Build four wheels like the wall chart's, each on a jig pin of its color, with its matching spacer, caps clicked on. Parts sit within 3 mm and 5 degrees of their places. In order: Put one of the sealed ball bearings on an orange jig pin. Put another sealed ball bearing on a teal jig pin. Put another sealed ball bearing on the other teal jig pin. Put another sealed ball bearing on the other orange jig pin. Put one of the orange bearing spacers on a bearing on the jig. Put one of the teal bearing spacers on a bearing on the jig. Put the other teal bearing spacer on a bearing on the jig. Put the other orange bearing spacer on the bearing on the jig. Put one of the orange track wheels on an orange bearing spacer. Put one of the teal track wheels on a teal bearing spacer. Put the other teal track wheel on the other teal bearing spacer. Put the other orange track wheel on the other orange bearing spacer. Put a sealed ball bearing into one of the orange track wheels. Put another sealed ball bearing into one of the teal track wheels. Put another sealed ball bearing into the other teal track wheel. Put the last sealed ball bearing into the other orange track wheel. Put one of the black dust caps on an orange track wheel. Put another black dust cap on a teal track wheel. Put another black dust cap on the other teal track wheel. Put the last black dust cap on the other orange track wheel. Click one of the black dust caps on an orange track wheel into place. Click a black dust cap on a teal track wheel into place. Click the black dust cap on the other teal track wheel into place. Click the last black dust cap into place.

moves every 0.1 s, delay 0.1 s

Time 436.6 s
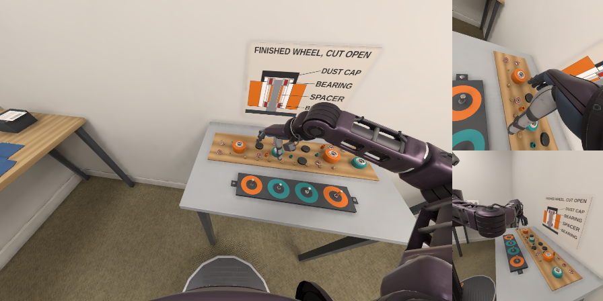C548 R536594339500600500442499582080t513490603i518589604m503590605r489590602l476588586e603558280

hold
hold
R499500500
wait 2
R498499499
hold
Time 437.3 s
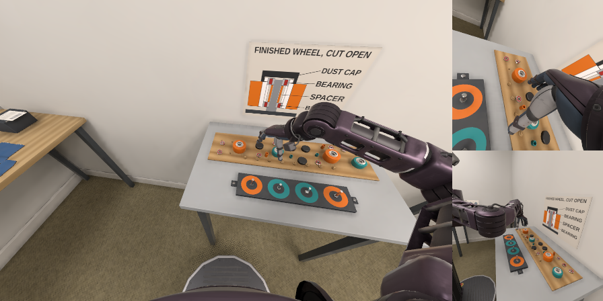C548 R536595339500600500443500582080t513490603i518589604m503590605r489590602l476588586e603558280

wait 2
R499500500m500499500
Ri498500500m500487500r500493501l500499501
Ri497500500m500460488r500468497l501483506
Ri496500500m501454471r501447476l505456499
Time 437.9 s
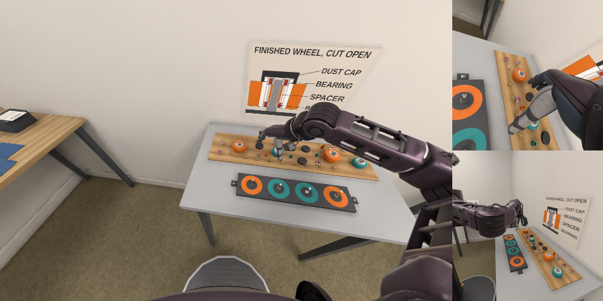C548 R536594339500600500443500582080t513490603i517589604m503586605r489588602l476588586e603558280

Ri497500500m502466461r502456458l506448476
Rm502486470r501478462l504466460
Rr501496480l501490469
Rl500501485
